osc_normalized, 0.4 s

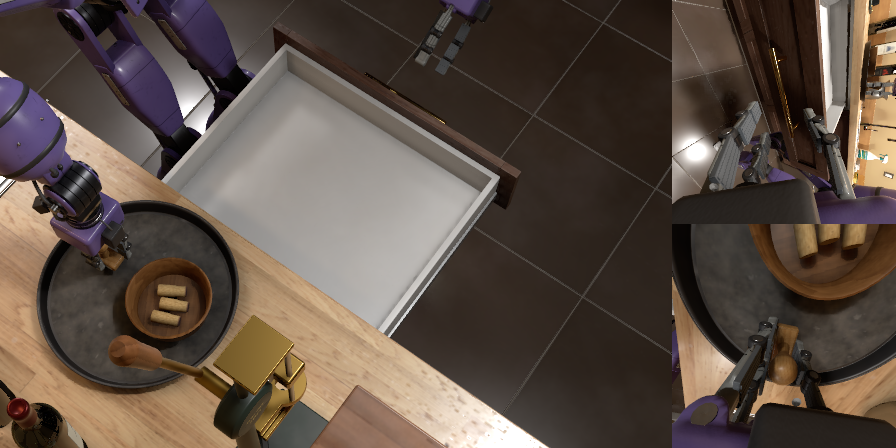R 306 -509 196, 0 0 -100, 9 -100 0, 29. L 503 226 91, 0 -82 -57, 0 -57 82, 60. Camera 1054 -866 1887, -24 34 -91, 81 59 1

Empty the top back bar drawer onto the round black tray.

[0.004, -0.005, -0.089, 0.000, 0.000, 0.000, 0.99, 0.000, 0.000, 0.000, 0.000, 0.000, 0.000, 0.07]
